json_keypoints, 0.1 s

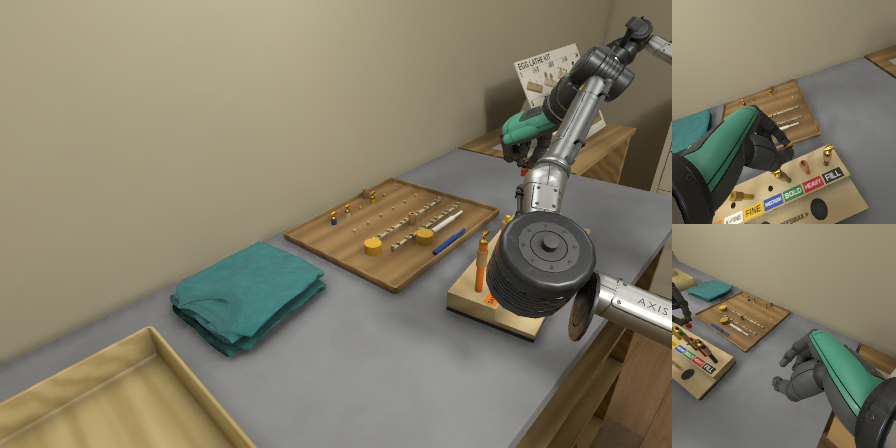R 611 -346 192, -20 54 -82, 94 35 0, 8, tips 15 30 124, 15 64 125, 6 43 74, -10 40 66, -22 39 59. L 570 -46 177, 5 -33 -94, -99 -13 -1, 0, tips 16 -38 124, 16 -56 126, 6 -44 67, -10 -42 60, -21 -40 54. Base. Camera 238 723 489, 66 -57 -48, -68 -73 -7
{"right": {"points": [634.9, -411.0, 289.9, 597.8, -351.0, 191.8, 624.3, -341.2, 191.9], "thumb": [15.3, 30.2, 124.1], "index": [15.2, 63.7, 125.1], "middle": [6.1, 43.2, 74.0], "ring": [-10.1, 40.4, 65.8], "little": [-21.6, 39.1, 59.4]}, "left": {"points": [563.2, -5.7, 290.3, 559.8, -47.0, 177.2, 579.6, -44.4, 177.4], "thumb": [15.5, -37.9, 124.3], "index": [16.1, -55.7, 125.6], "middle": [6.4, -44.0, 67.2], "ring": [-10.3, -41.7, 59.6], "little": [-21.3, -40.4, 54.2]}, "base": [0.0, 0.0, 0.000]}

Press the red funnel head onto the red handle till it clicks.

{"right": {"points": [636.7, -410.1, 289.3, 599.4, -350.2, 191.2, 625.9, -340.4, 191.2], "thumb": [15.1, 30.0, 124.1], "index": [15.0, 63.5, 125.0], "middle": [5.7, 43.5, 73.6], "ring": [-10.2, 40.3, 65.3], "little": [-20.6, 38.6, 58.9]}, "left": {"points": [565.0, -4.7, 289.6, 561.4, -46.2, 176.6, 581.3, -43.5, 176.7], "thumb": [16.4, -43.4, 122.6], "index": [16.9, -50.4, 123.9], "middle": [6.4, -44.1, 66.6], "ring": [-10.5, -41.7, 59.0], "little": [-21.1, -41.0, 53.8]}, "base": [-17.1, -12.0, 0.000]}
